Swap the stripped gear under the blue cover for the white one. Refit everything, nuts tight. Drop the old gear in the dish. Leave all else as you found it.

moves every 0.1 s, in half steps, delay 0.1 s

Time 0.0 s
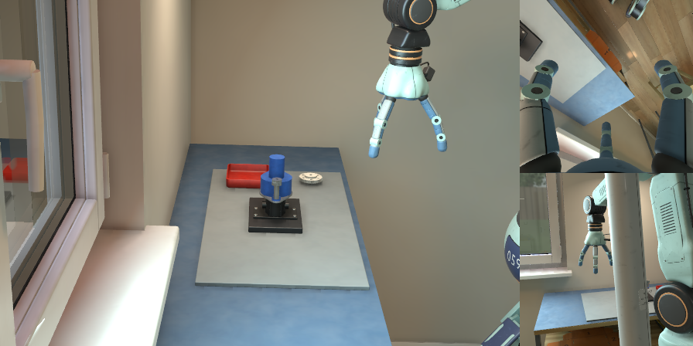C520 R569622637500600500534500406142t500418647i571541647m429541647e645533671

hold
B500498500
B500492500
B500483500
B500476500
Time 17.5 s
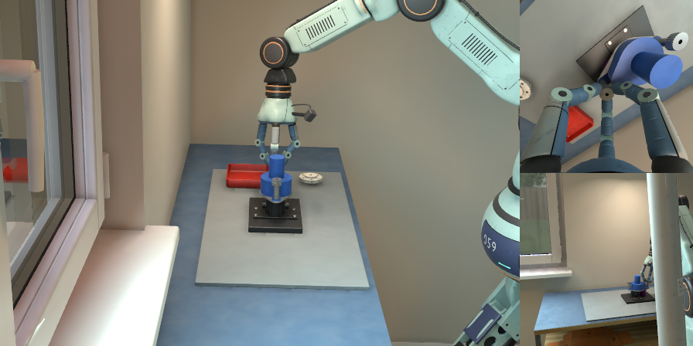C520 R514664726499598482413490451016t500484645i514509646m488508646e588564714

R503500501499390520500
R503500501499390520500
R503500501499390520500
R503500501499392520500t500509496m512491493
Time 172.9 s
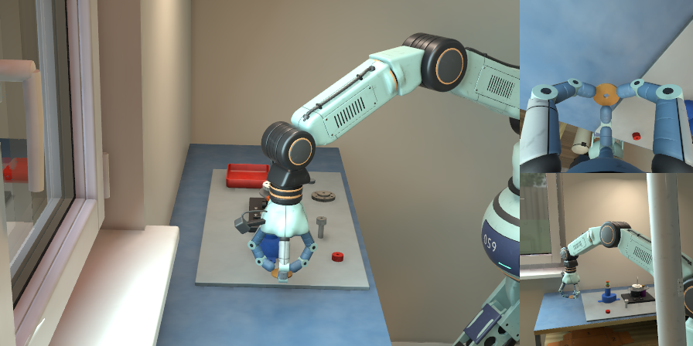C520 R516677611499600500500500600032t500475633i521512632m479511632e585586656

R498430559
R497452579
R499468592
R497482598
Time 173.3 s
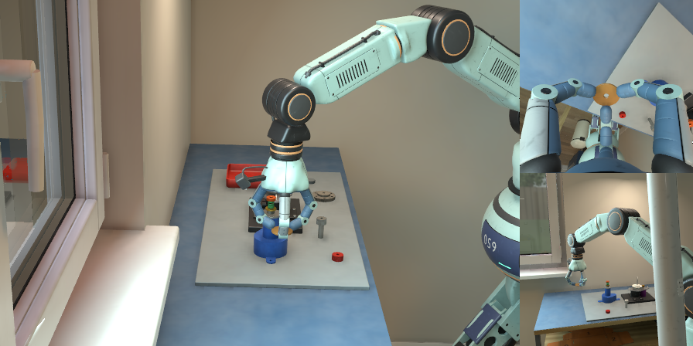C520 R515661625499600500500500600032t500475633i521512632m479511632e589571667

R498486602
R498490602
R497490600
R497490600
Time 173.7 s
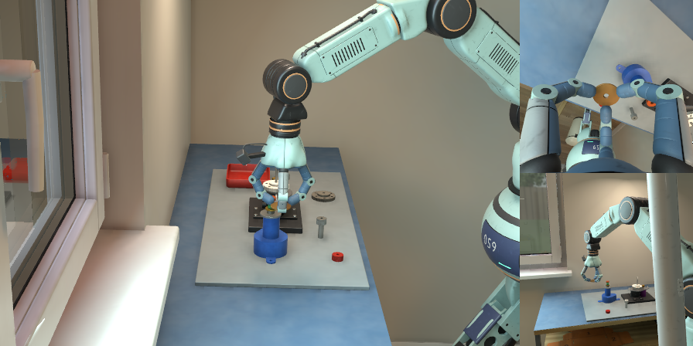C520 R515658647500600500500500600032t500475633i521512632m479511632e591563677

R499490599
R498490602
R498488602
R497490600502502499500
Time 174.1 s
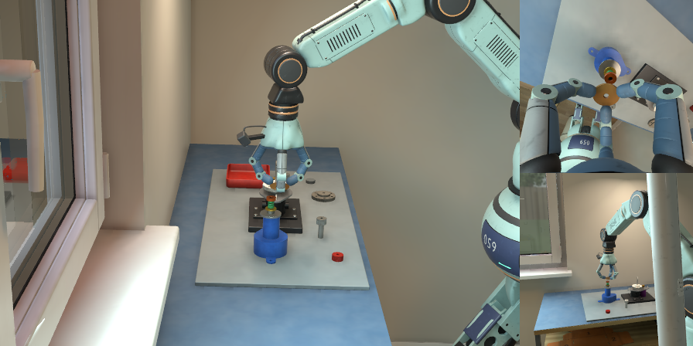C520 R515656669500600500500500600032t500475633i521512632m479511632e593558686

R497490600
R497490600i495495497m507498497
R499490599
R500494594
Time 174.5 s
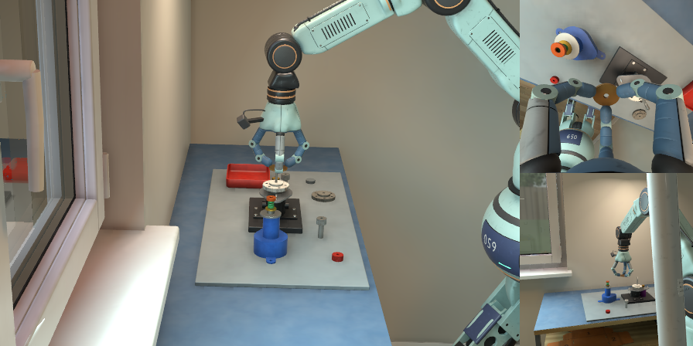C520 R514654691500600500501500600032t500475633i521512632m480511632e594556695

R497498583500500500500
R496506560
R498512537
R499510517
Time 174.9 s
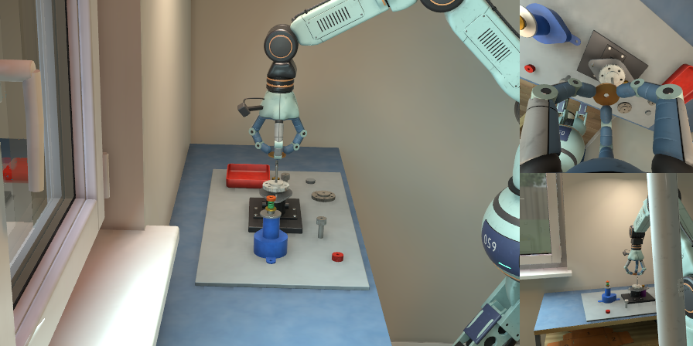C520 R514654707500600499501501600032t500475633i521512633m480511632e593557701

R501504504
hold
hold
hold
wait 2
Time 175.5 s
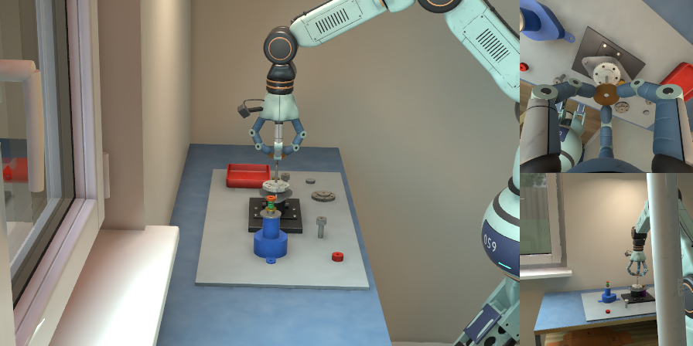C520 R514655708500600500501500600032t500475633i521512633m480511632e593557701

R501508502
R499516503
R499520503
R500518500
R500512500
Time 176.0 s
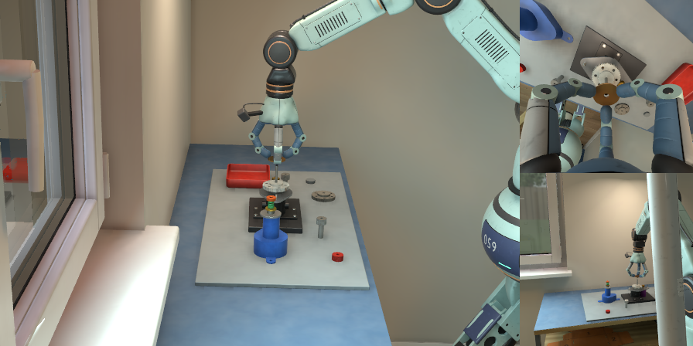C520 R514658708500600500501500600032t500475633i521512633m480511632e592558701

hold
hold
hold
R500512500
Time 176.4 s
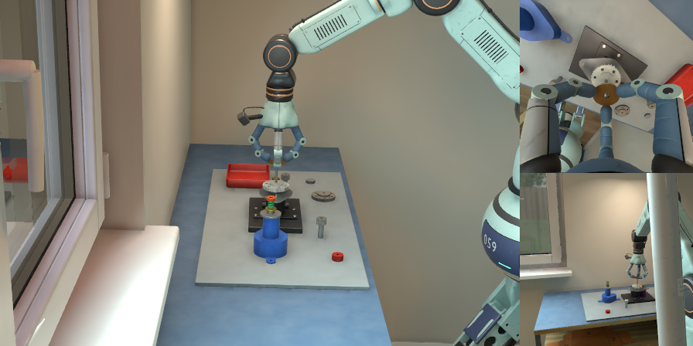C520 R514659708500600500501500600032t500475633i521512633m480511632e592558701

R500526500
R500532500
R500532500
R500530500
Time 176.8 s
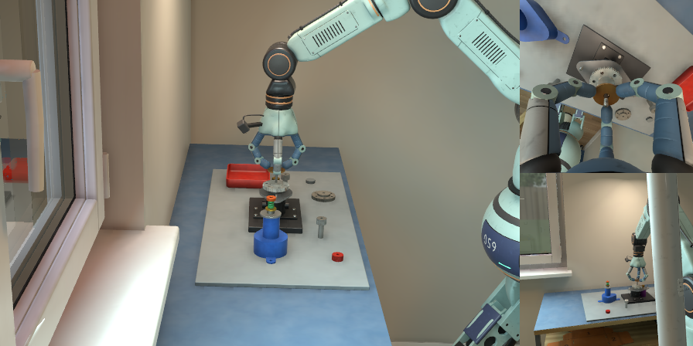C520 R514665708500600500501500600032t500475633i522511633m480512633e590561701

R500528500
R500522500
R500516500t500504498i496497498m504497498
Rt500501499i499499499m501499499
